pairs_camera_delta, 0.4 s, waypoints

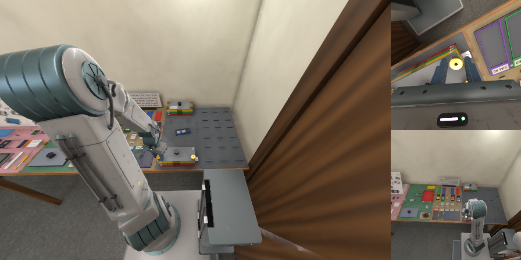R -199 146 706, 0 67 74, -93 -27 24, 33. Base. Head -91 47. Camera 704, 0 -68 -74

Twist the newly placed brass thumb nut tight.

position x=+0 y=+0 z=+0 rotation rx=+0.1 ry=+7.2 rz=+7.8 grip=-13 | base forward=+0 left=+0 turn_left=+0.0 | head pan=+0.1 tilt=+0.0
